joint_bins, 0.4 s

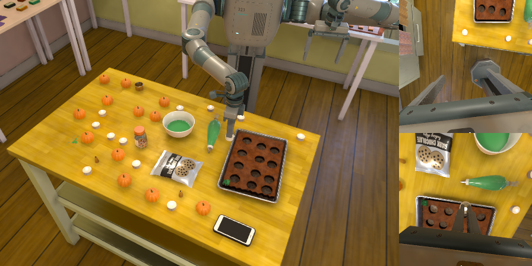R joints 91 4 -90 48 -90 90 -39, 774 -29 126, 1 0 -100, -99 13 -1, 8. L joints 115 63 -84 125 117 -106 67, 430 326 323, 0 0 -100, 0 -100 0, 128. Torso joints 780. Base. Camera 1739 -15 1075, -70 -11 -71, -17 99 2

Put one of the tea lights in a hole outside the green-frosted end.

128 130 128 131 128 128 129 11 129 126 128 129 129 128 131 255 128 158 202 143
